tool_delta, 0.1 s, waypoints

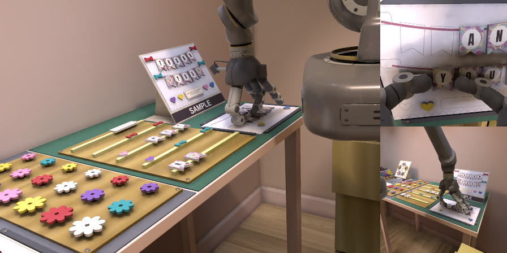R 131 317 1048, 6 100 8, 64 -9 76, 31, tips 0 -28 158, 30 118 163, 0 26 160, -30 123 159. Camera 321, -3 30 95, 100 9 0

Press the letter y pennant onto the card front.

R499519492500500500499t500500500i500505495m500500500r500500500
